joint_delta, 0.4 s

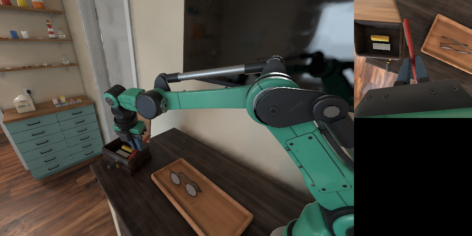R joints -20 43 101 -17 88 -100, 430 104 139, 14 -25 -96, -86 -50 1, 10. Camera 68 278 418, 66 -61 -44, -68 -73 0

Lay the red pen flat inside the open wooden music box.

R512672441561387081490
